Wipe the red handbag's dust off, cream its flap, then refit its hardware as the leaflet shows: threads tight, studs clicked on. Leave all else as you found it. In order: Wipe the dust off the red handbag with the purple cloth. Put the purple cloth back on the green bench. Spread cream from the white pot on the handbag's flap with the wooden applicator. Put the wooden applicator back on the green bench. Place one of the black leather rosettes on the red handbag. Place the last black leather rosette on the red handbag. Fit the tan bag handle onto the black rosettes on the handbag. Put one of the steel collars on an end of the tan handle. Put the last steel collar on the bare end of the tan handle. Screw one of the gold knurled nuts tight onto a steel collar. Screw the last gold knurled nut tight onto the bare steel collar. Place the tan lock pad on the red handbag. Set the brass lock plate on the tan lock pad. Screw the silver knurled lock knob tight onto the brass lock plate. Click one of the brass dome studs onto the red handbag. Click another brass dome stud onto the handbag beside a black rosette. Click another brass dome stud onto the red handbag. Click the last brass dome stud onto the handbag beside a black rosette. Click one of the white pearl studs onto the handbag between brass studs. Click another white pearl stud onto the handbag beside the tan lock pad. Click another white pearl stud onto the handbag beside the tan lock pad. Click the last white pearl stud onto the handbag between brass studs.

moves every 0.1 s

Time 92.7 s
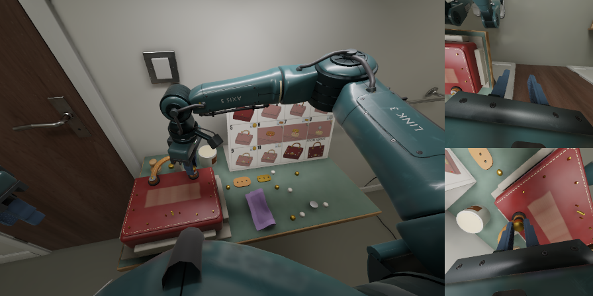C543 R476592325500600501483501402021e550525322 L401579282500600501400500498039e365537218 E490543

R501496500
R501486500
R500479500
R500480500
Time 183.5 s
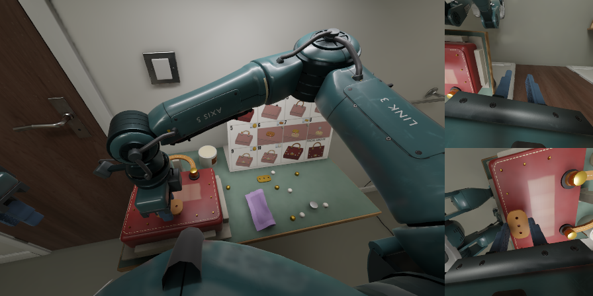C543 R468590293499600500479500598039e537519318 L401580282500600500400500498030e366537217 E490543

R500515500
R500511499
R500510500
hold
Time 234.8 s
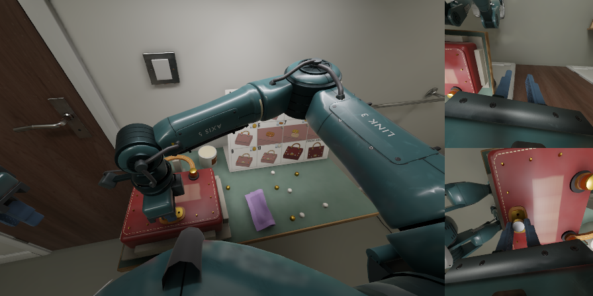C543 R468595293501600500474500597023e537528320 L401580282500600500400500498030e365537217 E490543

R497500500500519501500
R497500500500521501500
R497500500500534501500
R497500500500548501500
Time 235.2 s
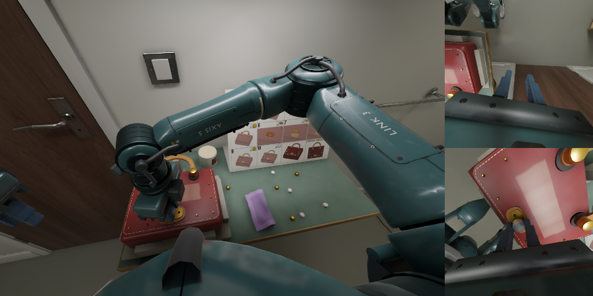C543 R468595293501600500516500599023e537527320 L401580282500600500400500498030e365537218 E490543

R497500501500556501500
R497500501500555501500
R497500501501542501500
R497500501501528500500
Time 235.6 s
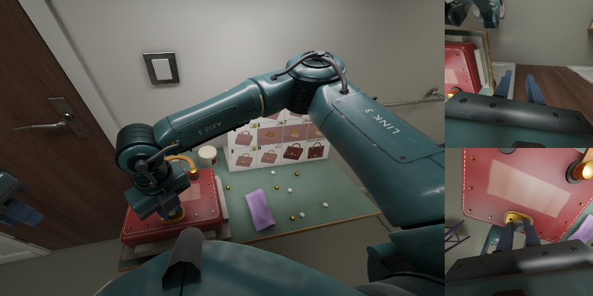C543 R468595293500600500574500567023e537525320 L401580282500600500400500498030e365537218 E490543

R497499501501521500500
R498499501501519501500e498494498
R498499502501519501500
R498499502501521500500
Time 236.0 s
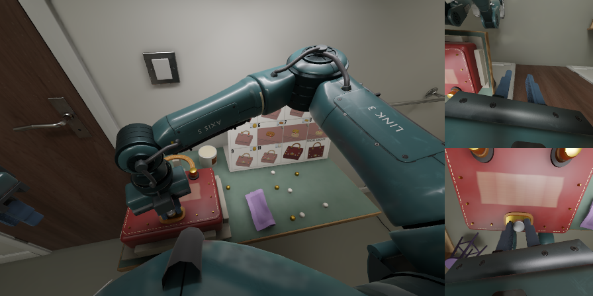C543 R468595293500600500590500543023e537524320 L401580282500600500400500498030e365537218 E490543

R498499502500534500500
R498499501500548500500
R498499501501555500500
R499499501501554500500
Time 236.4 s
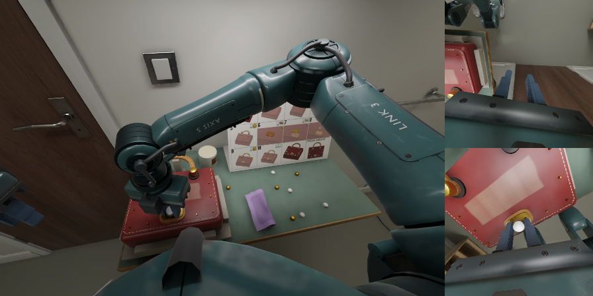C543 R468595293500600500597500476023e536521319 L401580282500600500400500498030e365537218 E490543

R499499501501542500500
R499499501500528500500
R499499500500521500500
R500499500500519500500
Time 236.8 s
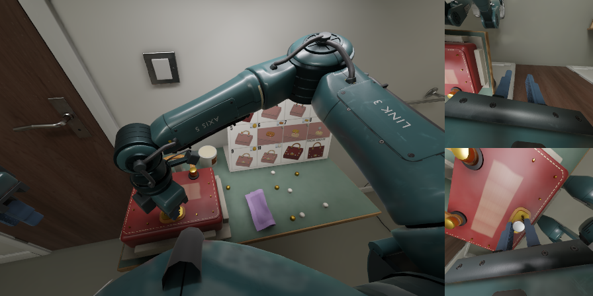C543 R468595293500600500579500439023e536519318 L401580282500600500400500498030e366537217 E490543

R500499500500519500500e499493498
R500499500500518500500
R500499500500511500500
R500499500500504500500
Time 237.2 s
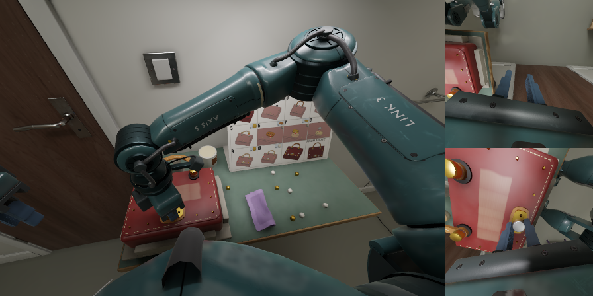C543 R468595293500600500565500424023e535518318 L401580282500600500400500498030e366537217 E490543

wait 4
R500498500
hold
hold
R500498500500477500510
R500498500500454500509
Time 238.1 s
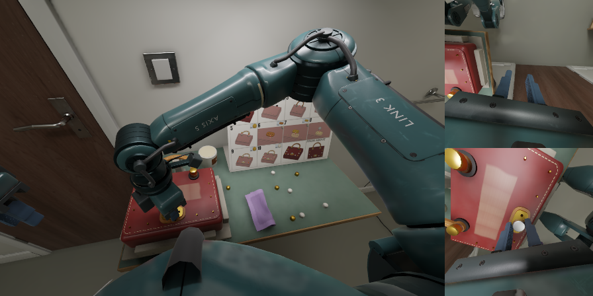C543 R467595293500600500573500432026e536518318 L401580282500600500400500498030e366537217 E490543

R500499500500443500500
R500501500500443500500
R501501500500443500500
R500500500500443500500
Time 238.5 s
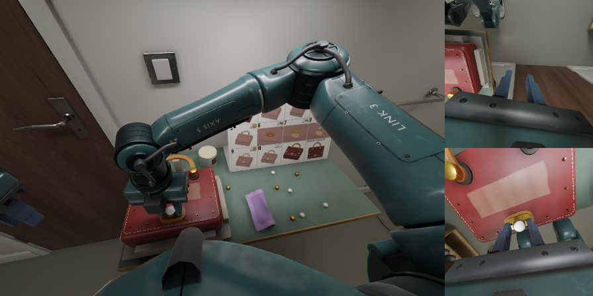C543 R468595293500600500598500518032e536522319 L401580282500600500400500498030e366537217 E490543

R500500500500442500500
R500500500500443500500
R500500500500443500500
R500500499500442500500
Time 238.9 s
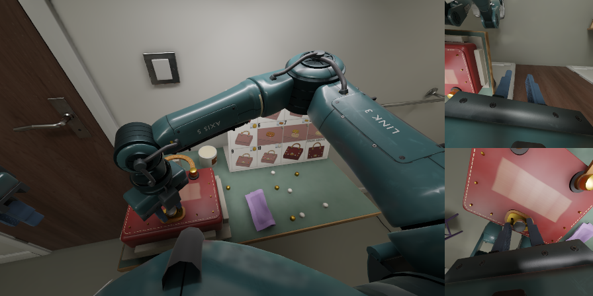C543 R468594293500600500562500579032e537525320 L401580282500600500400500498030e366537217 E490543

R500500500500442500500
R500500500500443500500
R500500500500443500500
R500500500500442500500
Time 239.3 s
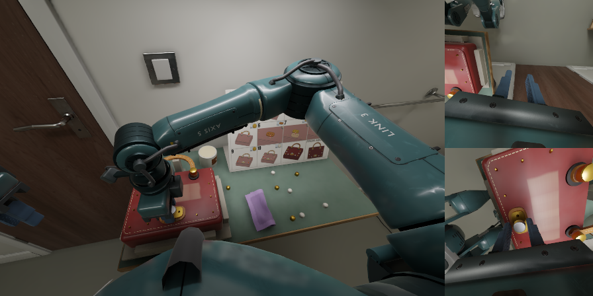C543 R467594293500600500473500596032e537528320 L401580282500600500400500498030e366537217 E490543

R500500500500442500500
R500500500499443500500
R500500500499443500500
R500500500500442500500
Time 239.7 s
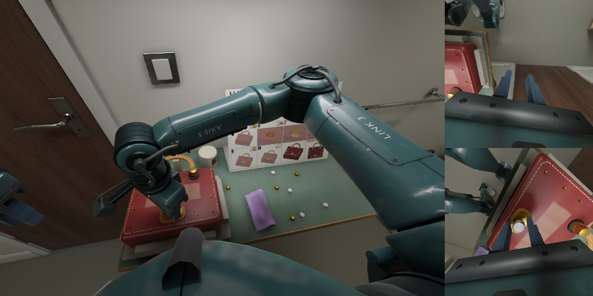C543 R467594293500600500411500545032e537531321 L401580282500600500400500498030e366537217 E490543

R500500500500442500500
R500500500500443500500
R500501500500443500500
R500500500500443500500
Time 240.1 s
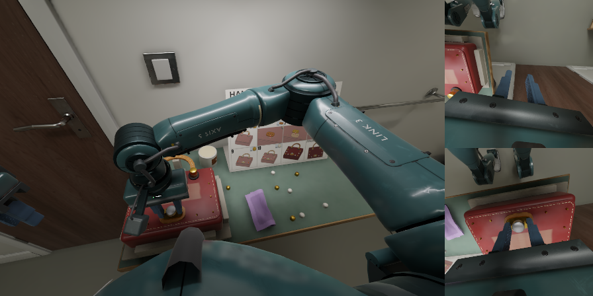C543 R468595293500600500407500465032e537532321 L401580282500600500400500498030e366537217 E490543

R500500500500443500500
R500500500500443500500
R500500500500443500500
R500500500500442500500
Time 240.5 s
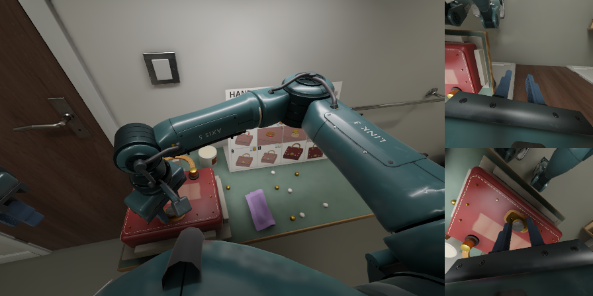C543 R467594293500600500463500407032e537534321 L401580282500600500400500498030e366537217 E490543

R500500500500442500500
R500500500500447500500
R500500500500467500500
R500500500500487500500
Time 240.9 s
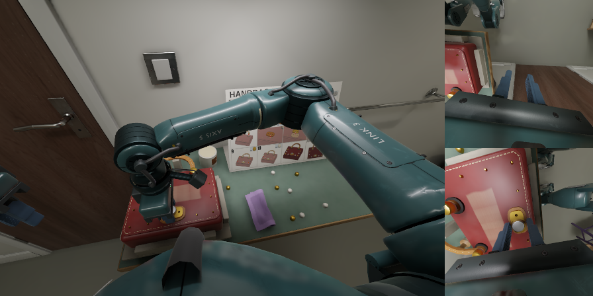C543 R467594293500600500523500403032e538535321 L401580282500600500400500498030e366537217 E490543

hold
hold
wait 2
R500501500
hold
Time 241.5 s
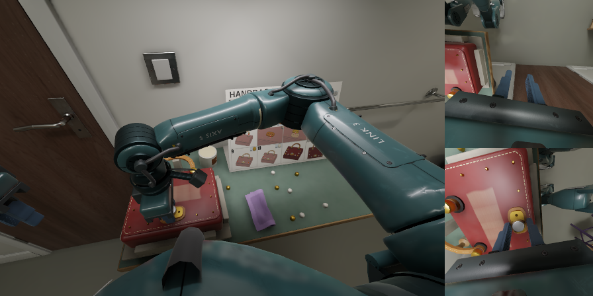C543 R467595293500600500524500403032e538535321 L401580282500600500400500498030e366537217 E490543

hold
hold
R500500500500523500468
R500500500500546500500e501495500
R500500500500556500500
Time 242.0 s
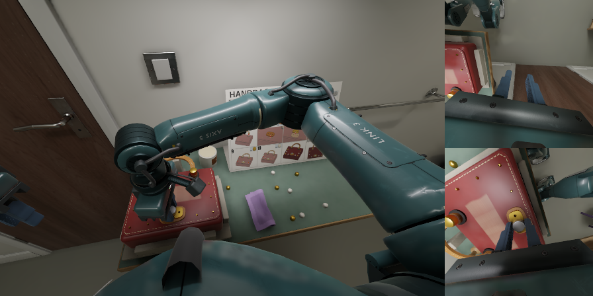C543 R467595293500600500492500400024e538534321 L401580282500600500400500498030e366537217 E490543

R500500500500557500500
R500500499500557500500
R500500499500555500500
R500500499500542500500
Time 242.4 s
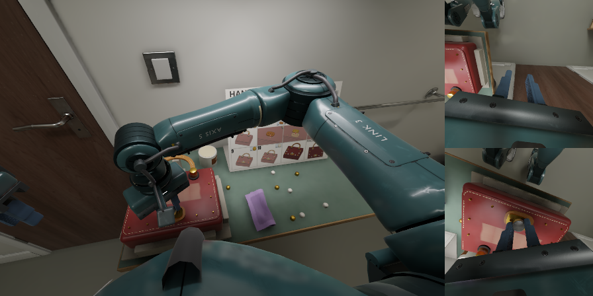C543 R467594294500600500428500430023e537533321 L401580282500600500400500498030e366537217 E490543

R500500499499528500500
R500500499499521500500
R500500499500519500500
R499500499500518500500
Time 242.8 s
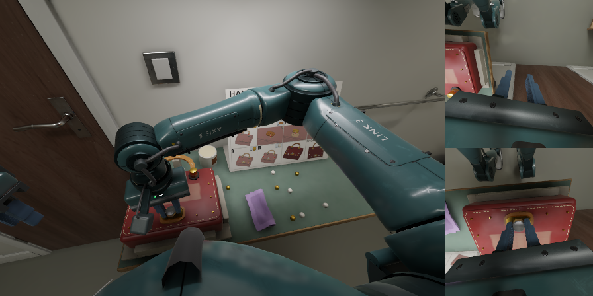C543 R468594294500600500405500469023e538532321 L401580282500600500400500498030e366537217 E490543

R499500499500521500500
R499500499500534500500e498495499
R499500499500548500500
R499500499500556500500
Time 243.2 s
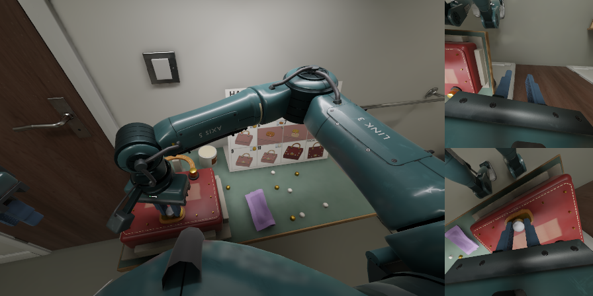C543 R468595294500600500400500507023e537531321 L401580282500600500400500498030e365537217 E490543

R499500499500557500500
R498500499500558500500
R498500499500557501500
R497500499500557501500
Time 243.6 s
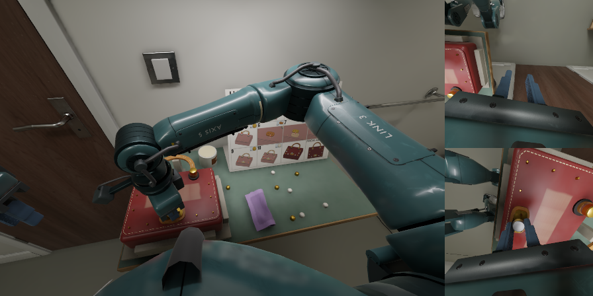C543 R468595294501600500446500584023e537530321 L401580282500600500400500498030e365537218 E490543

R497500500500557501500e500492499
R497500500500558501500
R500500500500482500500
hold
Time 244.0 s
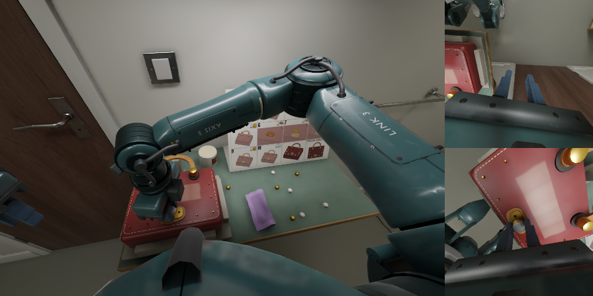C543 R468595293500600500495500600023e537528320 L401580282500600500400500498030e366537218 E490543

hold
hold
hold
R500500500500512500500
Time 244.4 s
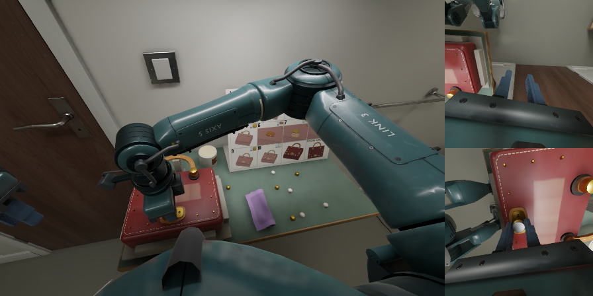C543 R468595293501600500468500595023e537528320 L401580282500600500400500498030e366537218 E490543

R500500500500524500500
R500500500500530500500
R500500500500528500500
R500500500500519500500
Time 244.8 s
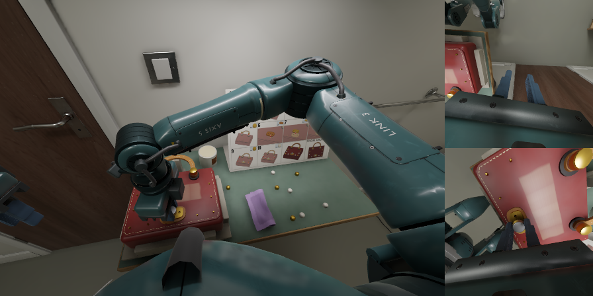C543 R468595293500600500499500600023e537528320 L401580282500600500400500498030e366537218 E490543

hold
hold
hold
R500500500500501500510
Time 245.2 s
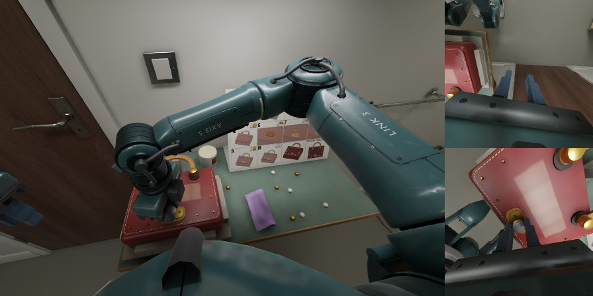C543 R468595293501600500510500600023e537528320 L401580282500600500400500498030e366537218 E490543

R500500500500498500509
R500499500500480500500
R500499500500462500500
R500498500500452500500
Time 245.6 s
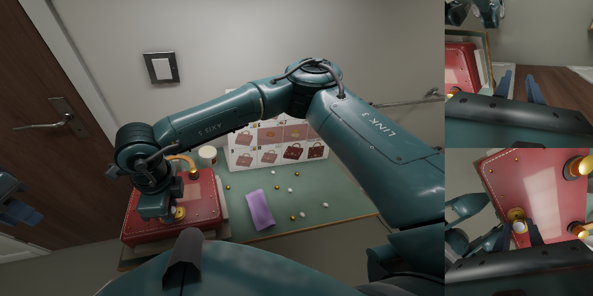C543 R468594293501600500483500598032e537528320 L401580282500600500400500498030e366537218 E490543

R500498501500451500500
R500498501500450500500
R500499500500453500500
R500499500500470500500
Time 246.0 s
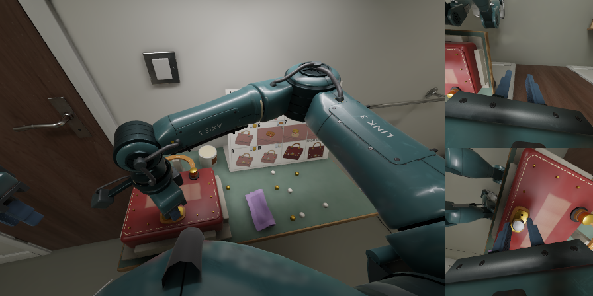C543 R468594293500600500423500564032e538530321 L401580282500600500400500498030e366537218 E490543

hold
R500500500
R500500500500500500500
hold
hold
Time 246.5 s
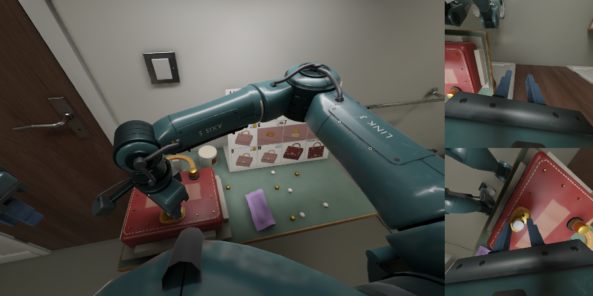C543 R468593294500600500417500555032e538530321 L401580282500600500400500498030e366537218 E490543

R509492504
R519486509500498500500
R534491516500493500500
R545501521500489500497
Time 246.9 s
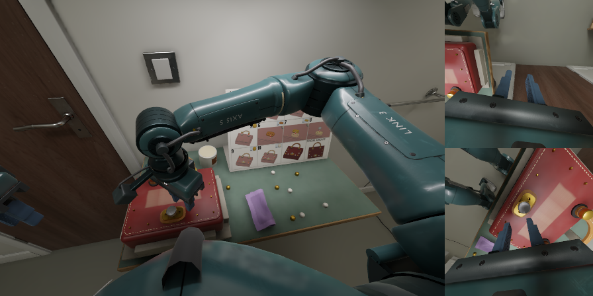C543 R478590298500600501413500550032e546528322 L401580282500600500400500498030e366537218 E490543

R551508524499488500500
R551510524499488500500
R551510524500488499500
R551510524500489499500
